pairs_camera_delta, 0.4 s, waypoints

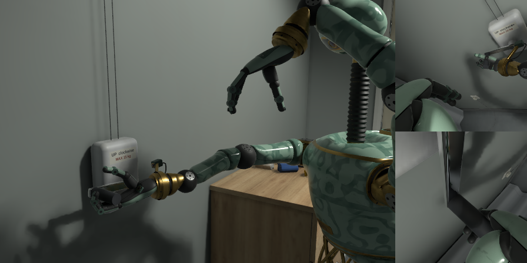R -201 100 614, -64 -56 -52, -54 82 -21, 40, tips 13 19 105, 19 71 87, 4 72 94. L 111 -46 551, 0 99 15, 98 -3 19, 81, tips 13 10 103, 18 -89 104, 3 -89 105. Camera 1367, 0 -99 -15

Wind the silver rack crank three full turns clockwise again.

R: position x=+19 y=-90 z=+32 rotation rx=-12.1 ry=-0.9 rz=+8.3 grip=-2 thumb thumb_x=+0 thumb_y=-1 thumb_z=+0 index index_x=-1 index_y=-3 index_z=+1 middle middle_x=+0 middle_y=-1 middle_z=+0 | L: position x=-2 y=+1 z=+1 rotation rx=+0.1 ry=+0.0 rz=-0.1
